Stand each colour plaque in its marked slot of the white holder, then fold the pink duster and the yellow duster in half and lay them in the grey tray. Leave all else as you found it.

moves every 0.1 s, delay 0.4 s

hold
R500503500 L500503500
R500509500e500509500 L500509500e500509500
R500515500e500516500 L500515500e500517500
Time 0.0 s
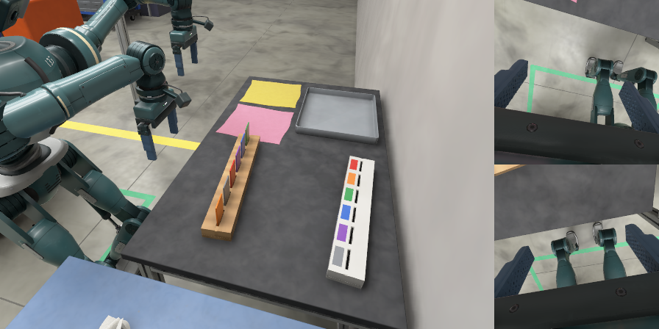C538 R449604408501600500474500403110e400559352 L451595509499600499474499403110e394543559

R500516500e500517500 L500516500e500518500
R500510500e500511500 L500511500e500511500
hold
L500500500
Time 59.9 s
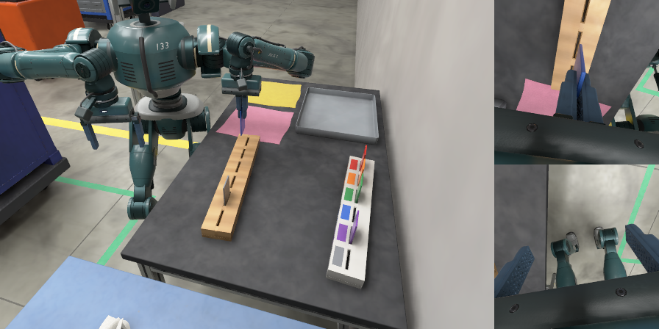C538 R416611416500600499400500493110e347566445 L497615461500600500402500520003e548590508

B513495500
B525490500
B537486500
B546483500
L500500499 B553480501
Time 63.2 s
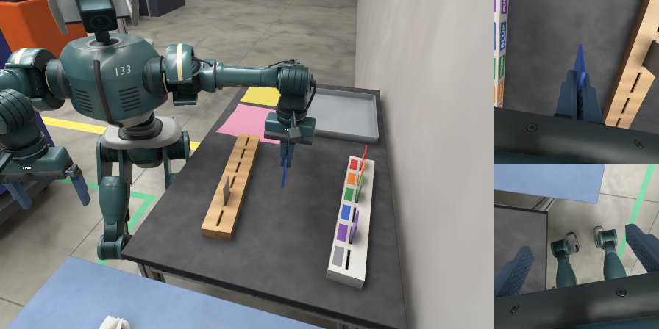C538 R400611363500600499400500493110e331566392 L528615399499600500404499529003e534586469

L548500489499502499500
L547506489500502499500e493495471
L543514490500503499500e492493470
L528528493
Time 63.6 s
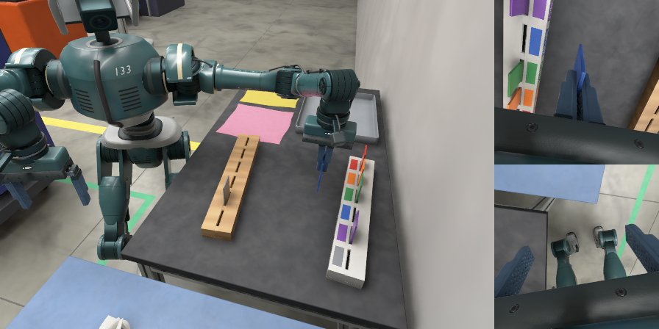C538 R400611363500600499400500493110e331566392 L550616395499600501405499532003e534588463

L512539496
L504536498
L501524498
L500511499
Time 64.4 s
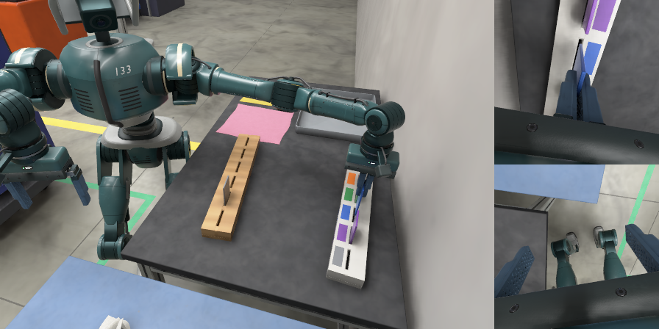C538 R400611363500600499400500493110e331566392 L574633390500600500407500536003e530591450

hold
hold
hold
L500499500
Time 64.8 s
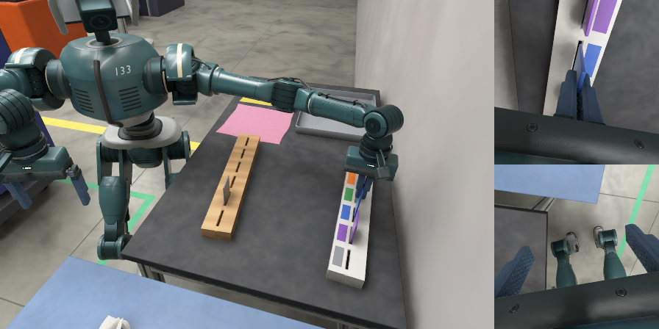C538 R400611363500600499400500493110e331566392 L574634390500600500407500536003e531592451

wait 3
L500505501
L501510501
L501511501
L500510500
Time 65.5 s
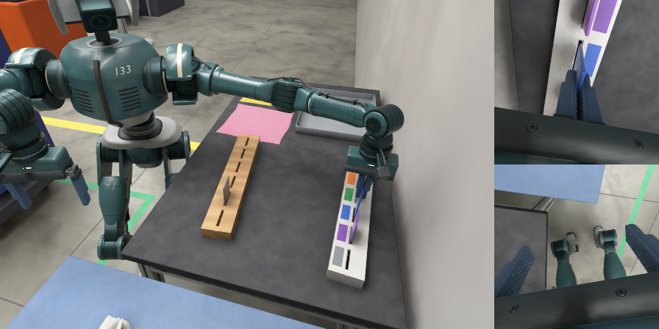C538 R400611363500600499400500493110e331566392 L574634390500600500407500536003e531592450

L500511500
L500513500
L500512500
L500509500
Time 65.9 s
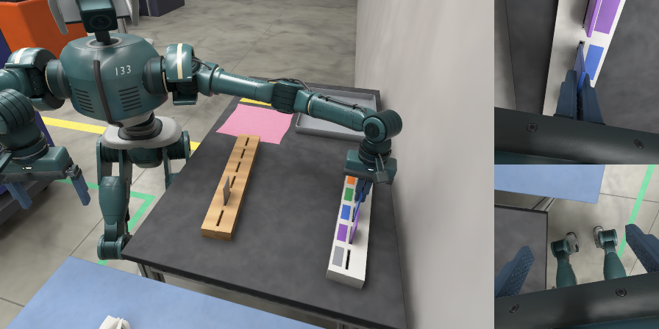C538 R400611363500600499400500493110e331566392 L574638391500600500407500536003e531593451

L500506500
L500504500501501500515
L500501500
L500499500500500500500
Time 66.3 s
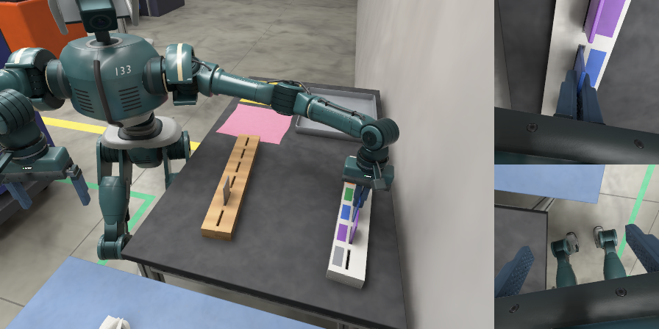C538 R400611363500600499400500493110e331566392 L574643391500600500407500536003e531594452

hold
hold
hold
hold
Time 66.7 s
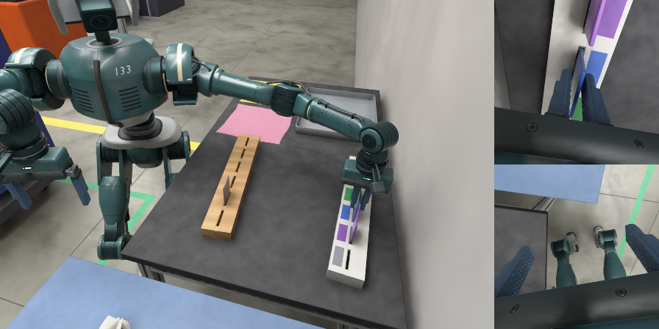C538 R400611363500600499400500493110e331566392 L574644390500600501407500537018e530595451

L500489500500500500503
L499476500500500500510
L495463501
L489459503500499500500
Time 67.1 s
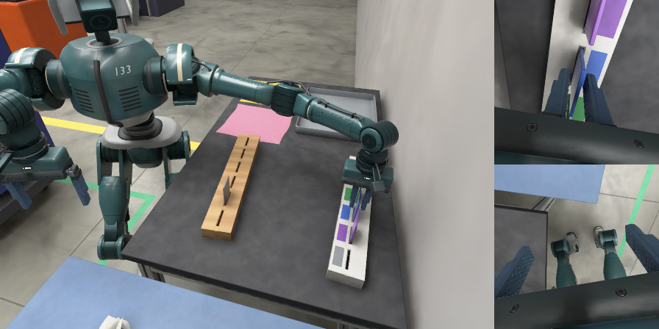C538 R400611363500600499400500493110e331566392 L574644391500600500407500537018e531595451

L472471505500498500500
L456489508500497500500
L448500510501497500500
L447502510501497501500
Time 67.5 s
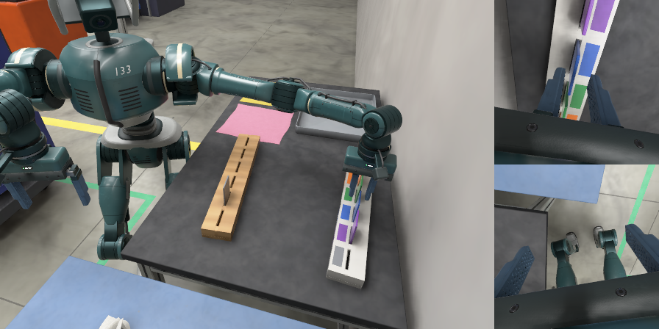C538 R400611363500600499400500493110e331566392 L572632391500600500407500537028e531592451

L446502510500497501500
L446502510500497501500
L446502510500497501500
L446502509500497501500
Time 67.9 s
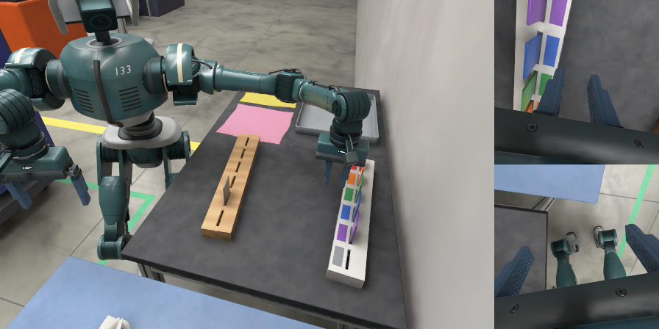C538 R400611363500600500400500493110e331566392 L553627394501600500406501533028e534590463

L447502509500497501500
L446502510500496501500
L446502510500496502500
L447502509500497502500
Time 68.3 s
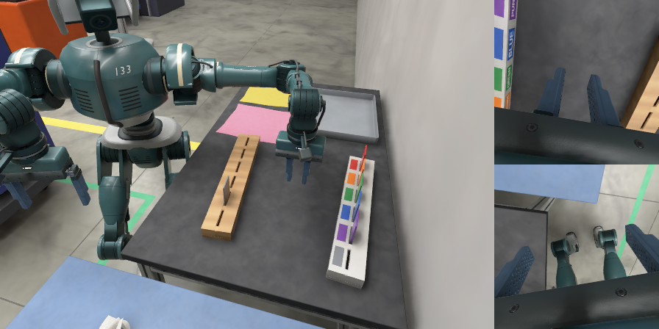C538 R400611363500600500400500493110e331566392 L530627399501600500404501529028e535587472

L447504509500497501500
L449507508e498510479
L460508506e498507482
L473507504
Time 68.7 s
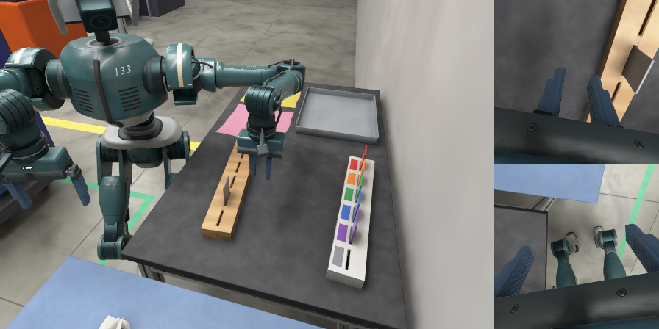C538 R400611363500600499400500493110e331566392 L507628403501600500403501523028e535587472

L487505502
hold
L499500500
hold
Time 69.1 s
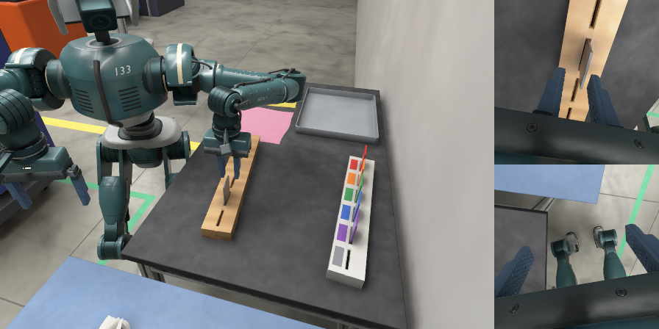C538 R400611363500600499400500493110e331566392 L488630406501600500402501521028e534590464

L500501499500499500495
L501507498
L501514498501499500491
L501520499
L500522500500500500497
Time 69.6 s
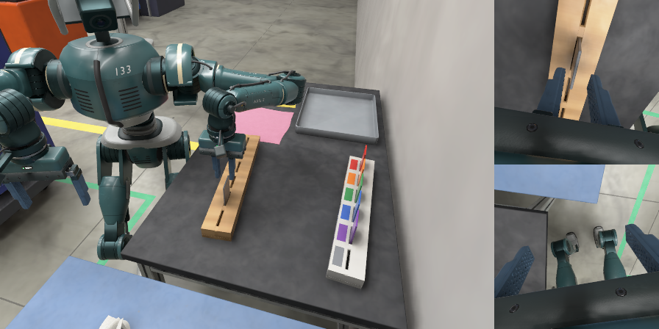C538 R400611363500600499400500493110e331566392 L486631407500600500402500521028e533591463

L500520500
L500516500
L500509500
hold
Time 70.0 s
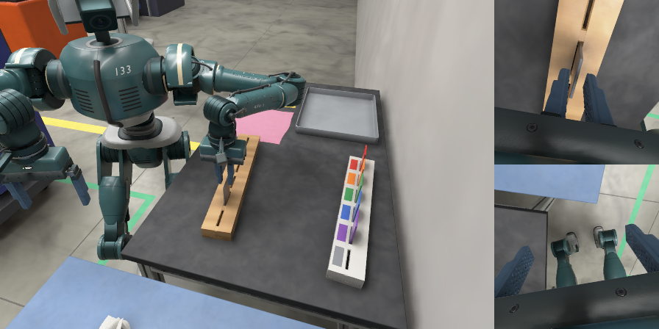C538 R400611363500600499400500493110e331566392 L486637406500600501402500520018e533593463

L500500500
L500500500500500500485
hold
hold
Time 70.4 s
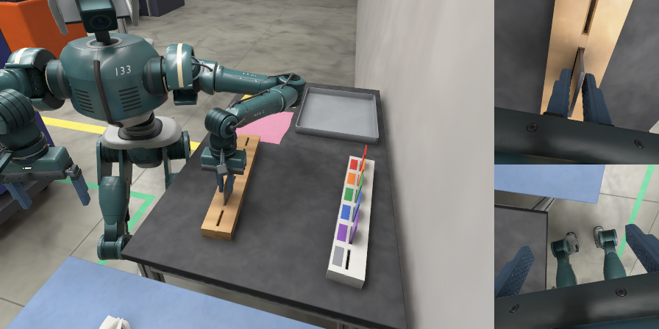C538 R400611363500600499400500493110e331566392 L486643406500600501402500520015e533593464

hold
L500499500
L500491500
L500482500
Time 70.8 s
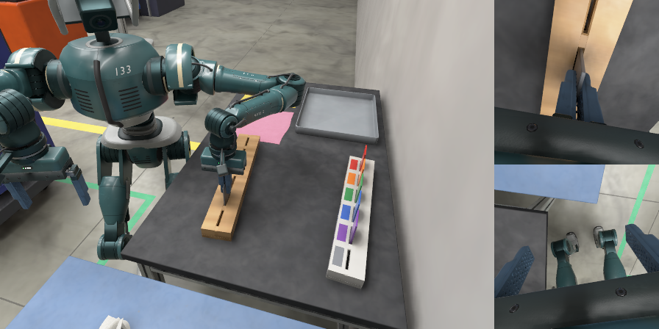C538 R400611363500600499400500493110e331566392 L486643406500600501402500520003e533593464

L500473500
L500465500
L500458500
L500456500
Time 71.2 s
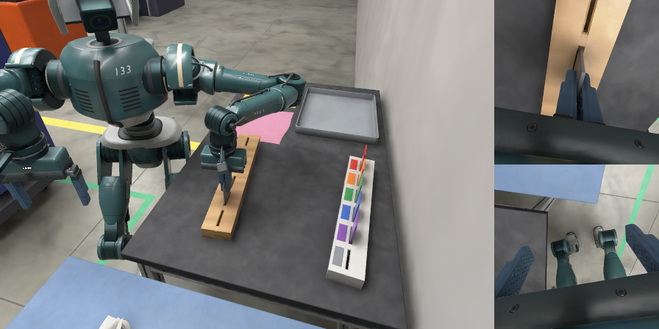C538 R400611363500600499400500493110e331566392 L486641406500600501402500520003e533593464

L500464500
L500476500
L500488500
hold
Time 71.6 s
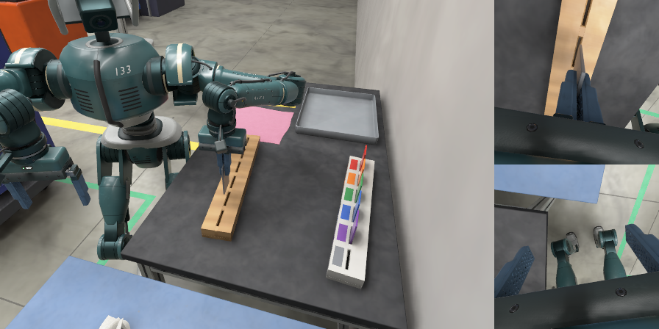C538 R400611363500600499400500493110e331566392 L486624406500600500402500520003e533592461

hold
hold
hold
hold
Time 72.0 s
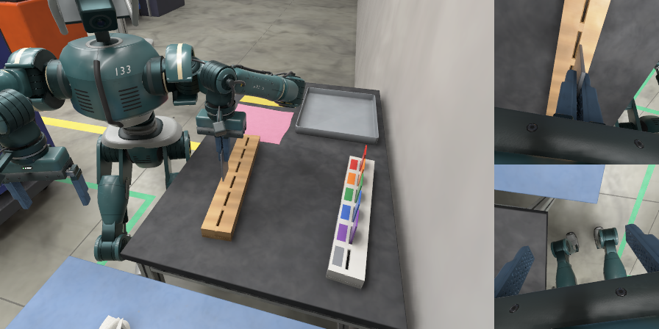C538 R400611363500600499400500493110e331566392 L486615406500600501402500520003e532591456

B508497500
B523491500
B537486500
B544483499
L500500500 B543484499
B533488500
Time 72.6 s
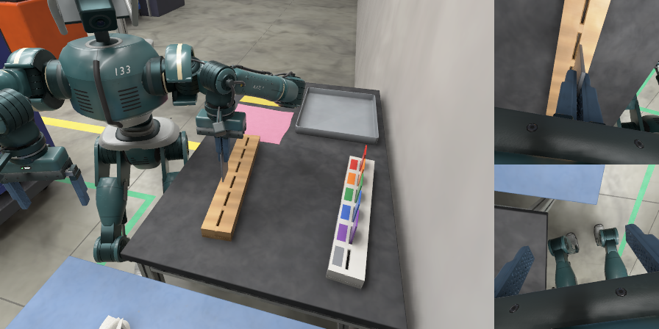C538 R400611362500600499400500493110e331566391 L485615404500600500402500520003e532591455

B517493500
hold
hold
hold
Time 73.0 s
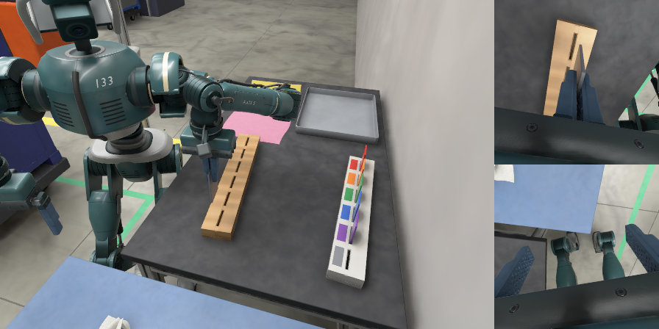C538 R394611342501600500400500493110e325566373 L479616385500600501402500520003e527591437

hold
hold
hold
L510500497
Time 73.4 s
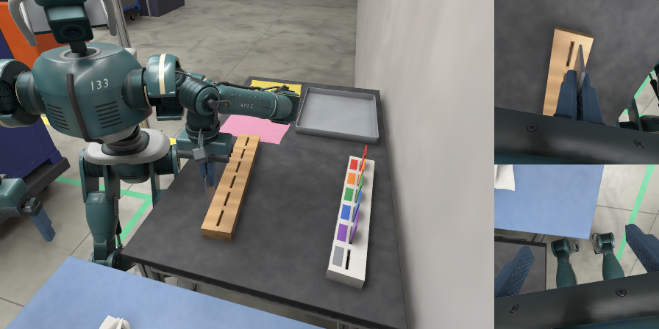C538 R393611340500600499400500493110e324566368 L479615383500600501402500520003e525591433

L521500493500501500500
L534500489500502500500
L544499485500503500500
L549499484500503500500
L549500484499503500500
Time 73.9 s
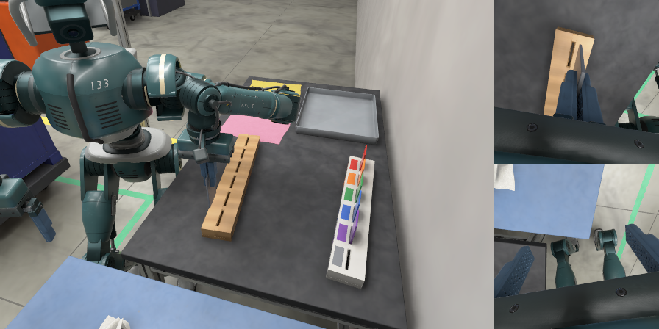C538 R393611340500600499400500493110e324566368 L480615382500600501402500520003e525591434

L549500483499503499500
L549499483499503499500
L549499483500503499500
L549500483500503499500
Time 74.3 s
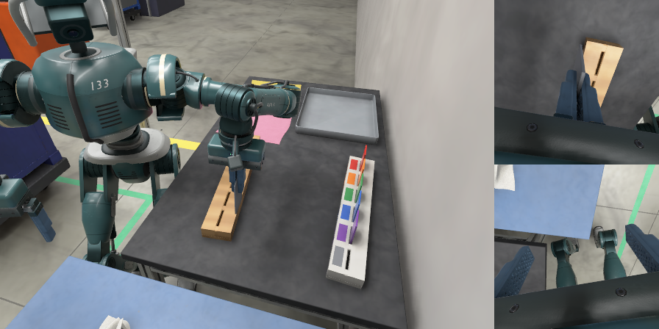C538 R393611340500600499400500493110e324566368 L498615376499600501403499524003e526589439

L549500483499503499500
L549499483499503499500
L549499482499503499500
L548501482499503499500
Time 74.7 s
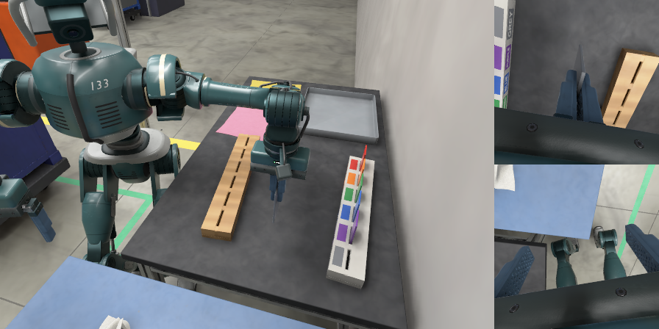C538 R393611340500600499400500493110e324566368 L520615369499600501404499528003e526590437

L546505483500503499500
L542510484500503499500
L529524489
L514539494
